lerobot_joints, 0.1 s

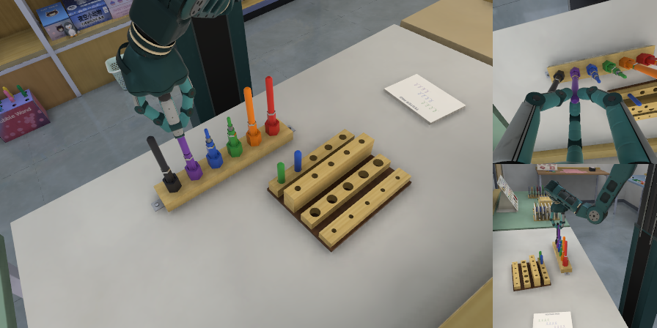R joints 41 16 101 -44 -112 -105, 316 -301 171, 0 0 -100, 71 71 0, 11, tips 0 -13 152, 12 7 152, -12 7 152. Torso joints 817. Camera 746 -411 546, -56 31 -77, 59 80 -11
{"j1.pos": 41.3, "j2.pos": 16.2, "j3.pos": 100.9, "j4.pos": -43.9, "j5.pos": -112.4, "j6.pos": -105.4, "grip.pos": 7, "thumb_x.pos": 0.0, "thumb_y.pos": -13.4, "thumb_z.pos": 151.7, "index_x.pos": 11.7, "index_y.pos": 6.8, "index_z.pos": 151.8, "middle_x.pos": -12.0, "middle_y.pos": 6.9, "middle_z.pos": 151.6, "t1.pos": 817.3}

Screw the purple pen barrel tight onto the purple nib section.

{"j1.pos": 41.1, "j2.pos": 15.9, "j3.pos": 101.3, "j4.pos": -43.8, "j5.pos": -111.5, "j6.pos": -106.9, "grip.pos": 8, "thumb_x.pos": 0.0, "thumb_y.pos": -14.8, "thumb_z.pos": 151.2, "index_x.pos": 12.1, "index_y.pos": 6.9, "index_z.pos": 151.5, "middle_x.pos": -12.4, "middle_y.pos": 7.1, "middle_z.pos": 151.3, "t1.pos": 817.3}
